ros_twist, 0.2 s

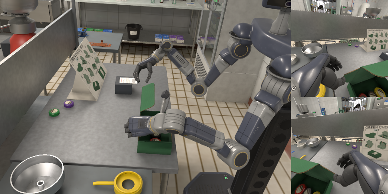R 570 -184 228, 6 67 -74, 100 -5 3, 29, tips 15 25 124, 21 69 125, 4 69 125, -12 69 122, -27 72 109. L 595 205 225, -3 -66 -75, -100 5 -1, 29, tips 15 -24 124, 21 -69 125, 4 -69 126, -12 -69 122, -27 -71 109. Base. Camera 628 972 840, -6 -85 -53, -100 3 6

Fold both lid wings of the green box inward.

right_twist: {linear: {x: 0.008, y: 0.000, z: -0.005}, angular: {x: -0.05, y: 0.05, z: -0.04}}
right_gripper: {position: 0.030}
right_thumb: {thumb_x: 0.000, thumb_y: 0.000, thumb_z: 0.000}
right_index: {index_x: 0.000, index_y: 0.000, index_z: 0.000}
right_middle: {middle_x: 0.000, middle_y: 0.000, middle_z: 0.000}
right_ring: {ring_x: 0.000, ring_y: 0.000, ring_z: 0.000}
right_little: {little_x: 0.000, little_y: 0.000, little_z: 0.000}
left_twist: {linear: {x: 0.000, y: 0.000, z: 0.000}, angular: {x: 0.00, y: 0.00, z: 0.00}}
left_gripper: {position: 0.030}
left_thumb: {thumb_x: 0.000, thumb_y: 0.000, thumb_z: 0.000}
left_index: {index_x: 0.000, index_y: 0.000, index_z: 0.000}
left_middle: {middle_x: 0.000, middle_y: 0.000, middle_z: 0.000}
left_ring: {ring_x: 0.000, ring_y: 0.000, ring_z: 0.000}
left_little: {little_x: 0.000, little_y: 0.000, little_z: 0.000}
cmd_vel: {linear: {x: 0.000, y: 0.000}, angular: {z: 0.00}}
